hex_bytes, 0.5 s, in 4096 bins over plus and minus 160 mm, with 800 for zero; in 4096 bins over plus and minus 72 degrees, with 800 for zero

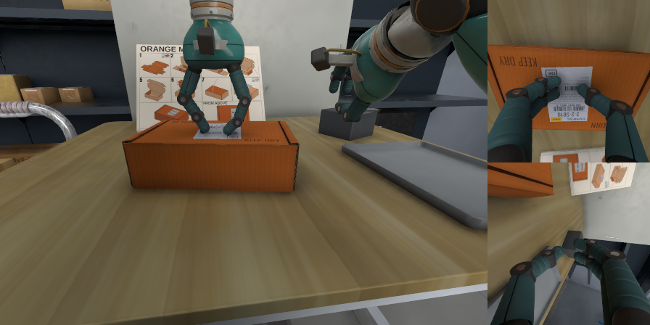R 171 37 405, 4 42 91, 2 -91 42, 15, tips 0 -17 146, 12 15 147, -12 15 147. L -45 80 370, 0 100 1, -100 0 5, 25, tips 0 21 144, 12 -19 145, -12 -21 145. Base. Head -6 22. Camera 177, 0 37 93, 100 0 0

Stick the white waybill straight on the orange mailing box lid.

7FF8027F8800800800E3180080080080080080080080080086C801801800800800C6C800800800800800800800800800800800800800800
